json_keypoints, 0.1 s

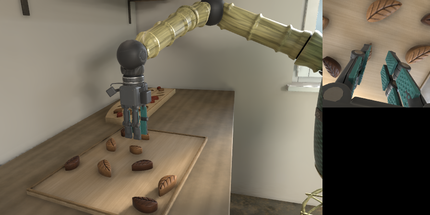R 729 102 76, 0 -1 -100, -15 -99 1, 32. Base. Camera 465 766 362, 25 -92 -29, -97 -26 -2
{"arm": {"points": [728.8, 102.7, 196.4, 732.7, 127.6, 76.2, 724.9, 76.6, 76.5]}, "base": [0.0, 0.0, 0.000]}

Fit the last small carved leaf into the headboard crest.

{"arm": {"points": [726.4, 120.9, 185.2, 730.8, 145.9, 65.2, 722.2, 95.0, 65.3]}}
